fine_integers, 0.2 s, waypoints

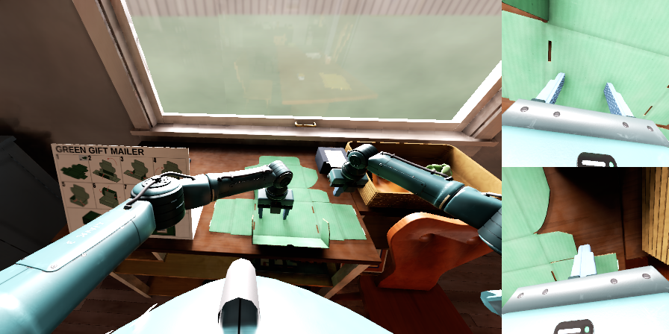R 535 -355 39, 16 -2 -99, -11 -99 0, 0. L 464 -98 15, 1 0 -100, -10 -99 0, 74. Base. Camera 110 -3 572, 74 -3 -67, -4 -100 0
53536,-35466,3905,31167,-1645,2516,0,46352,-9776,1477,31361,-1575,168,7439,0,0,0

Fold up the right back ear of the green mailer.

53921,-35581,1804,31139,-1647,2648,12,46293,-9732,92,31295,-1599,145,7445,0,-1,0
